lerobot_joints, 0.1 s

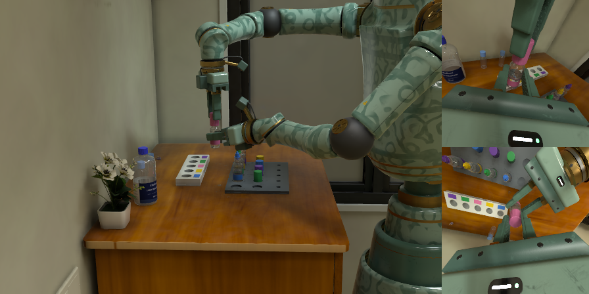R joints 99 27 -97 82 -119 101 6, 551 -145 218, -1 0 -100, -29 96 0, 24. L joints 51 9 -78 83 -18 -31 -99, 551 -145 158, 70 -69 -20, -70 -71 0, 27. Torso joints 312. Base. Camera 666 1384 520, -8 -96 -25, -100 9 -2
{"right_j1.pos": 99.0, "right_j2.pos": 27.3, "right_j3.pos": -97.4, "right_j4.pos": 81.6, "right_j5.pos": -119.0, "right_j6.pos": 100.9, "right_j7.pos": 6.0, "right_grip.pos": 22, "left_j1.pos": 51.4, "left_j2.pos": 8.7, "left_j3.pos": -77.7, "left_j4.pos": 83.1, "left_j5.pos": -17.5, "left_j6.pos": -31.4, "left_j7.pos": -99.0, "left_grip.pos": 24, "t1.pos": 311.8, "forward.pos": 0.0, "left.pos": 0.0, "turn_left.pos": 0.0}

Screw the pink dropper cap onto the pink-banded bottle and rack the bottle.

{"right_j1.pos": 96.3, "right_j2.pos": 27.8, "right_j3.pos": -93.0, "right_j4.pos": 82.1, "right_j5.pos": -123.6, "right_j6.pos": 104.1, "right_j7.pos": 31.7, "right_grip.pos": 13, "left_j1.pos": 51.3, "left_j2.pos": 8.8, "left_j3.pos": -77.7, "left_j4.pos": 83.3, "left_j5.pos": -17.7, "left_j6.pos": -31.5, "left_j7.pos": -99.0, "left_grip.pos": 16, "t1.pos": 311.5, "forward.pos": -0.1, "left.pos": -0.1, "turn_left.pos": 0.0}
